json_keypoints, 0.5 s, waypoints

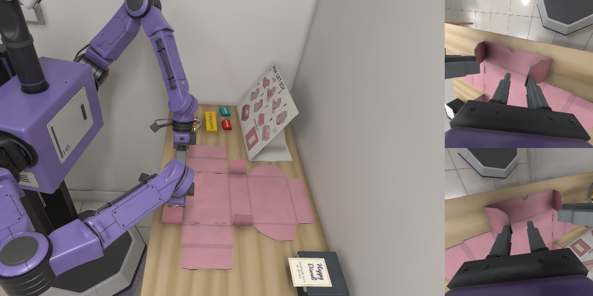R 467 -72 82, -8 42 -90, -18 89 43, 35. L 441 56 82, 9 -42 -90, -18 89 -43, 35. Base. Camera 623 -639 840, -5 73 -68, 98 16 10
{"right": {"points": [477.0, -122.3, 190.3, 472.2, -96.5, 70.0, 462.2, -47.6, 93.5]}, "left": {"points": [430.6, 106.5, 190.3, 436.2, 81.0, 70.0, 446.0, 31.9, 93.6]}, "base": [0.0, 0.0, 0.000]}

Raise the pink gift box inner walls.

{"right": {"points": [566.4, -179.4, 210.1, 565.0, -173.8, 87.0, 552.0, -122.2, 102.0]}, "left": {"points": [480.9, 194.2, 219.0, 481.7, 192.2, 95.9, 493.0, 139.8, 109.2]}, "base": [-0.4, 0.0, -0.001]}
